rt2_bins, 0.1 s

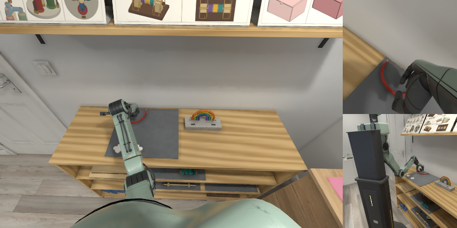R 707 -237 48, 0 0 -100, 72 -69 0, 11, tips 22 35 129, 23 78 131, 8 52 89, -13 49 80. Base. Head -40 49. Camera 90 -50 789, 50 -41 -76, -64 -77 0

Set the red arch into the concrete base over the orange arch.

0 128 128 120 128 128 128 231 128 128 128 128 128 128 128 128 128 128 128 128 128 128 128 128 128
